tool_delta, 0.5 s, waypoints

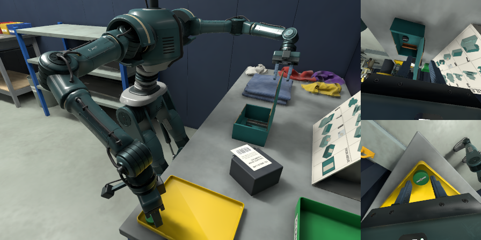R -73 515 374, 14 99 7, -44 0 90, 48. L 464 330 946, -27 77 -58, 89 -4 -45, 44. Base. Camera 1341, 0 50 86, 100 0 0

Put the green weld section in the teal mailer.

R502500509500500499477 L500500500
